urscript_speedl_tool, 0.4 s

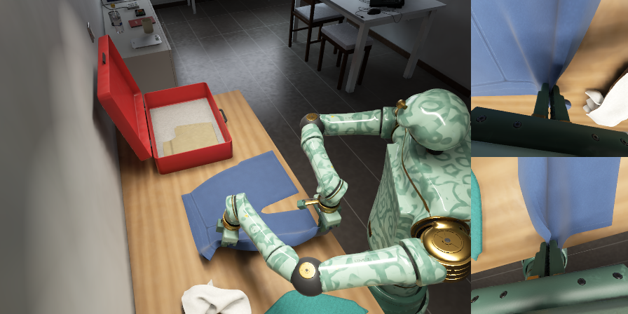R 259 964 630, 0 100 -1, -24 1 97, 4. L -80 991 599, -26 96 2, -1 1 -100, 5. Base. Camera 1080, -3 70 72, 100 4 0

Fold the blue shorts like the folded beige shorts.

speedl(in_tool([0.004, 0.018, -0.038, 0.00, 0.00, 0.00]), a=5) # right
rq_move(255) # right
speedl(in_tool([-0.014, -0.013, -0.026, 0.00, 0.00, 0.00]), a=5) # left
rq_move(238) # left
set_base([0.000, 0.000, 0.000])
